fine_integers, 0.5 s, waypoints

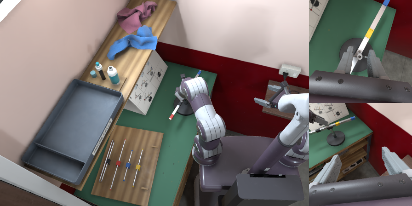R 356 -114 334, 64 51 -57, 67 -73 10, 94. L 473 276 185, 57 -10 -81, -16 -99 0, 34. Base. Camera -364 310 1475, 51 10 -86, 4 -100 -9
35646,-11358,33444,-23826,-9968,-12907,9400,47345,27571,18526,29333,-2381,9425,3415,0,0,0

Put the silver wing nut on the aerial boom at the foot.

35676,-11363,33433,-23828,-9972,-12910,9400,48913,27233,18192,29468,-2408,9240,2453,0,-3,0
